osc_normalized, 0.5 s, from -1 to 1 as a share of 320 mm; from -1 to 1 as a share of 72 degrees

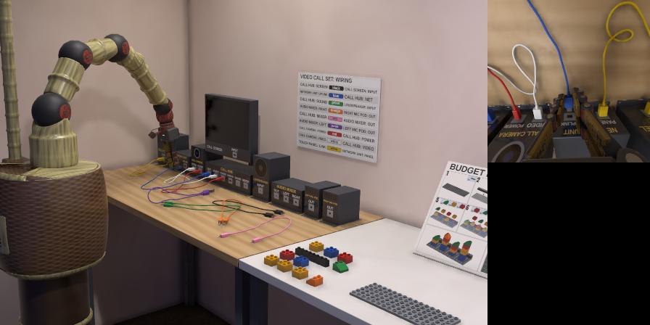R 726 255 852, 19 -1 -98, 9 100 0, 18. Base. Camera -859 -1937 1451, 66 72 -21, 74 -68 0

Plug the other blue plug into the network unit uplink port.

[0.065, -0.005, 0.000, 0.000, -0.010, 0.000, 1.00, 0.000, 0.000, 0.000]
